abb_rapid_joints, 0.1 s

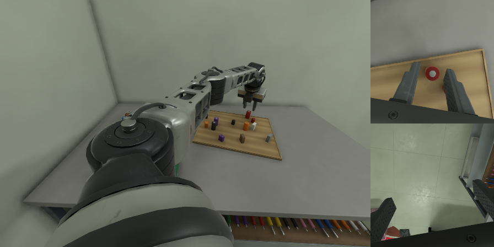R joints 158 37 -122 91 -39 105 -134, 353 -196 374, 0 0 -100, 0 100 0, 110. L joints 89 51 -90 29 -95 66 12, 585 611 73, 34 23 -91, 54 -84 -1, 35. Torso joints 314. Base. Head 72 33. Camera 68 84 407, 26 79 -55, 95 -31 0
T_ROB_R: MoveAbsJ [158.0,36.5,-121.9,91.5,-39.0,104.5,-133.9], vmax, fine, tool0;
T_ROB_R: g_MoveTo 110.0;
T_ROB_L: MoveAbsJ [89.4,50.6,-89.6,29.0,-95.5,66.2,12.3], vmax, fine, tool0;
T_ROB_L: g_MoveTo 35.0;
Set_torso [314.5];
Set_base [0.0,0.0,0.0];
Set_head [71.9,33.4];

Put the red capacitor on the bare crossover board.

T_ROB_L: MoveAbsJ [89.1,51.0,-89.7,29.8,-95.5,66.0,12.9], vmax, fine, tool0;
